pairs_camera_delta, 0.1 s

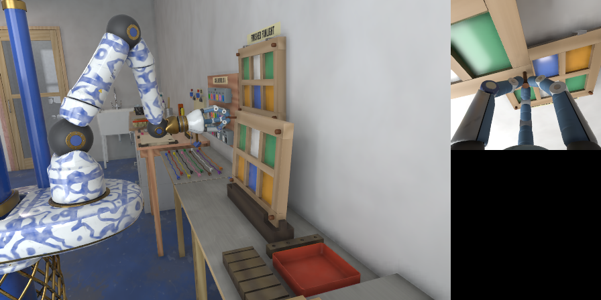R 2 -120 1146, 95 -17 28, -29 -82 49, 8, tips 0 -13 146, 10 6 147, -9 5 146. Base. Camera 1263, -4 -97 -22

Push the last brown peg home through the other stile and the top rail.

position x=-11 y=+5 z=-3 rotation rx=+0.6 ry=+0.5 rz=-2.4 grip=-8 thumb thumb_x=+1 thumb_y=+15 thumb_z=-8 index index_x=-17 index_y=-13 index_z=-12 middle middle_x=+14 middle_y=-8 middle_z=-8 | base forward=+0 left=+0 turn_left=+0.0
